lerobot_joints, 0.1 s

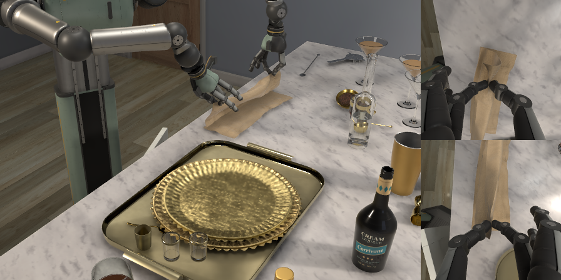R joints 84 -14 -87 68 -62 5 136, 441 314 110, -12 52 -85, 83 52 20, 0, tips 0 -8 145, 23 77 145, 0 8 147, -23 78 145. L joints 20 116 -44 106 -62 17 -55, 307 625 112, 0 0 -100, 88 48 0, 0, tips 0 6 145, 23 -77 145, 0 -12 146, -23 -81 144. Torso joints 808. Camera 1801 -417 861, -77 40 -50, 46 89 0
{"right_j1.pos": 83.7, "right_j2.pos": -13.8, "right_j3.pos": -86.6, "right_j4.pos": 68.2, "right_j5.pos": -62.4, "right_j6.pos": 4.5, "right_j7.pos": 135.7, "right_grip.pos": 0, "right_thumb_x.pos": 0.0, "right_thumb_y.pos": -8.3, "right_thumb_z.pos": 145.1, "right_index_x.pos": 23.0, "right_index_y.pos": 77.1, "right_index_z.pos": 145.2, "right_middle_x.pos": 0.0, "right_middle_y.pos": 7.6, "right_middle_z.pos": 147.3, "right_ring_x.pos": -23.0, "right_ring_y.pos": 77.7, "right_ring_z.pos": 145.4, "left_j1.pos": 19.9, "left_j2.pos": 116.1, "left_j3.pos": -43.8, "left_j4.pos": 106.4, "left_j5.pos": -62.2, "left_j6.pos": 17.5, "left_j7.pos": -54.7, "left_grip.pos": 0, "left_thumb_x.pos": 0.0, "left_thumb_y.pos": 5.9, "left_thumb_z.pos": 144.6, "left_index_x.pos": 23.0, "left_index_y.pos": -77.2, "left_index_z.pos": 145.1, "left_middle_x.pos": 0.0, "left_middle_y.pos": -11.6, "left_middle_z.pos": 145.9, "left_ring_x.pos": -23.0, "left_ring_y.pos": -80.5, "left_ring_z.pos": 143.9, "t1.pos": 807.9}

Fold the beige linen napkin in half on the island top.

{"right_j1.pos": 84.3, "right_j2.pos": -13.9, "right_j3.pos": -86.3, "right_j4.pos": 68.0, "right_j5.pos": -62.8, "right_j6.pos": 5.4, "right_j7.pos": 134.3, "right_grip.pos": 0, "right_thumb_x.pos": 0.0, "right_thumb_y.pos": 2.8, "right_thumb_z.pos": 140.1, "right_index_x.pos": 23.0, "right_index_y.pos": 76.3, "right_index_z.pos": 145.1, "right_middle_x.pos": 0.0, "right_middle_y.pos": -9.9, "right_middle_z.pos": 138.3, "right_ring_x.pos": -23.0, "right_ring_y.pos": 77.1, "right_ring_z.pos": 145.7, "left_j1.pos": 20.9, "left_j2.pos": 117.1, "left_j3.pos": -44.5, "left_j4.pos": 107.1, "left_j5.pos": -62.1, "left_j6.pos": 17.9, "left_j7.pos": -53.7, "left_grip.pos": 0, "left_thumb_x.pos": 0.0, "left_thumb_y.pos": -14.6, "left_thumb_z.pos": 132.3, "left_index_x.pos": 23.0, "left_index_y.pos": -77.3, "left_index_z.pos": 145.0, "left_middle_x.pos": 0.0, "left_middle_y.pos": 20.3, "left_middle_z.pos": 127.5, "left_ring_x.pos": -23.0, "left_ring_y.pos": -77.5, "left_ring_z.pos": 145.0, "t1.pos": 807.7}
